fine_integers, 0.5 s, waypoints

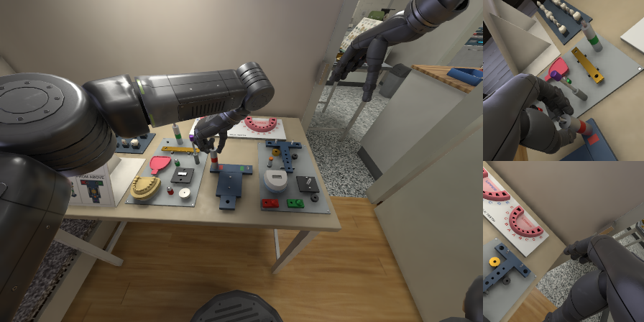R 507 -358 1107, 0 0 -100, 100 0 0, 96, tips 15 -12 123, 21 106 124, 4 106 125, -13 107 122, -28 104 102. L 543 -21 922, 0 0 -100, -31 -95 0, 17, tips 14 -31 125, 24 -61 126, 7 -64 126, -10 -40 66, -21 -39 59. Base. Camera 170 -21 1251, 67 -16 -72, -20 -98 3
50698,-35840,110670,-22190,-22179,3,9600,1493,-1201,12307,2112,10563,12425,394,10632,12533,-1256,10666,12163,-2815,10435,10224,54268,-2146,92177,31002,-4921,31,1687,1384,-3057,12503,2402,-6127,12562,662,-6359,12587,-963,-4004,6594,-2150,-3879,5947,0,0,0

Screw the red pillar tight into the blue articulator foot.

50636,-35755,110717,-22202,-22187,3,9600,1492,-1200,12307,2112,10562,12425,393,10631,12533,-1256,10666,12164,-2815,10434,10224,54132,-1999,92096,26197,-17327,-25,8,1585,-4570,12045,2264,-5541,12344,572,-5616,12320,-961,-4004,6189,-2045,-3981,5546,3,1,-1
